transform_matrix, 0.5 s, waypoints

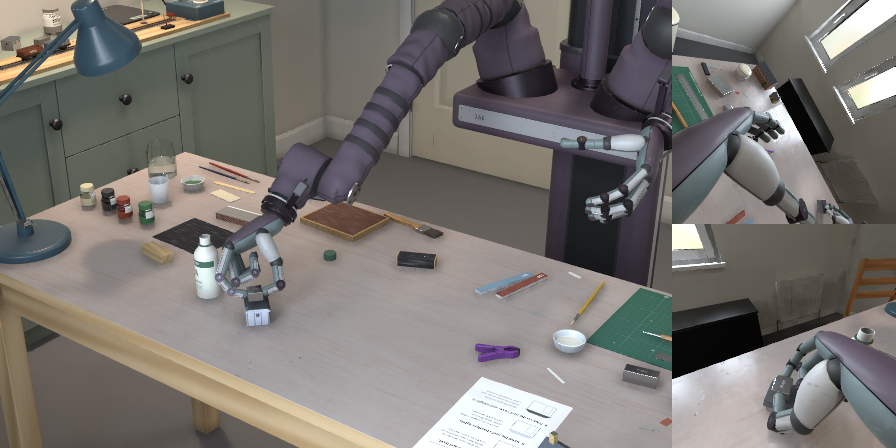R 895 -161 41, 42 44 -79, 72 -69 0, 10, tips 16 23 122, 17 58 124, 7 38 66, -9 37 58, -23 35 52. L 578 255 262, 67 -72 -19, -61 -68 41, 114, tips 15 24 137, 21 -109 141, 4 -109 141, -13 -110 136, -28 -111 118. Camera 2006 874 889, -72 -55 -43, -61 79 -2
right matrix: 0.552 0.721 0.420 0.895 0.572 -0.693 0.439 -0.161 0.607 -0.002 -0.795 0.041; gripper: 0.010; thumb: 0.016 0.023 0.122; index: 0.017 0.058 0.124; middle: 0.007 0.038 0.066; ring: -0.009 0.037 0.058; little: -0.023 0.035 0.052
left matrix: 0.424 -0.614 0.666 0.578 0.151 -0.676 -0.721 0.255 0.893 0.406 -0.194 0.262; gripper: 0.114; thumb: 0.015 0.024 0.137; index: 0.021 -0.109 0.141; middle: 0.004 -0.109 0.141; ring: -0.013 -0.110 0.136; little: -0.028 -0.111 0.118

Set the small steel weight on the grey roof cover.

right matrix: 0.547 0.720 0.426 0.896 0.571 -0.694 0.439 -0.161 0.612 0.003 -0.791 0.033; gripper: 0.000; thumb: 0.016 0.025 0.121; index: 0.017 0.052 0.121
left matrix: 0.423 -0.615 0.666 0.578 0.150 -0.677 -0.721 0.255 0.894 0.405 -0.194 0.263
